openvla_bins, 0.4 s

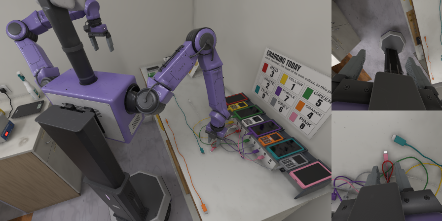R 265 173 902, 8 73 67, -79 -36 49, 36. L -353 -354 935, 9 73 67, 94 16 -29, 94. Base. Camera 828, -9 -73 -67

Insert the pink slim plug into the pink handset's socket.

128 132 131 129 135 135 98 128 128 128 128 128 128 255 128 128 128
